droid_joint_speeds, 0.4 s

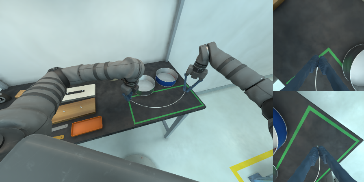R joints 74 32 -72 75 -141 125 16, 592 -200 56, -15 6 -99, -31 -95 -1, 1. L joints 69 36 -75 121 125 -141 24, 432 154 58, 7 16 -98, 94 -34 1, 1. Camera 95 18 562, 62 15 -77, 24 -97 0

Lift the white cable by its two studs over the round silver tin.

[0.04, -0.29, 0.11, 0.10, -0.05, 0.12, 0.30, 1.00, 0.22, 0.55, 0.05, 0.27, 0.26, -0.04, -0.22, 1.00]
